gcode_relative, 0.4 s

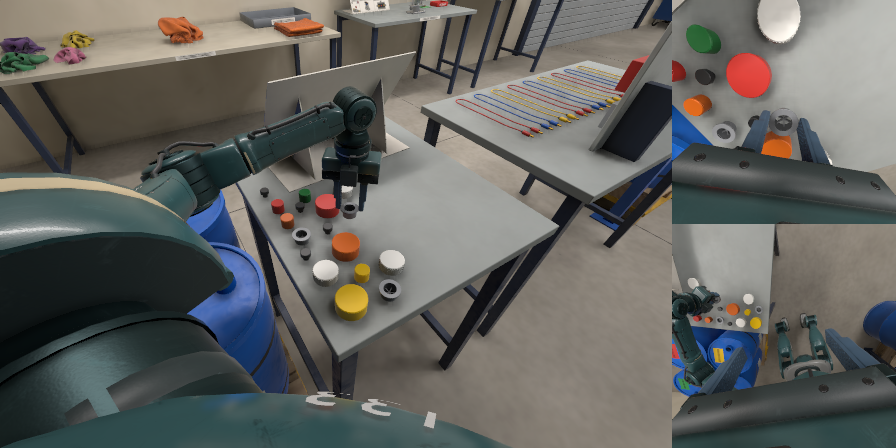R 414 46 478, 0 0 -100, 0 -100 0, 110. L 502 356 65, -1 0 -100, 50 -87 0, 39. Base. Head 40 44. Camera 92 52 493, 55 46 -69, 64 -77 0

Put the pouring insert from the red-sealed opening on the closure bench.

T2 G91 G1 X1.2 Y-3.0 Z-29.4 A0.0 B0.0 C0.0 S33.3
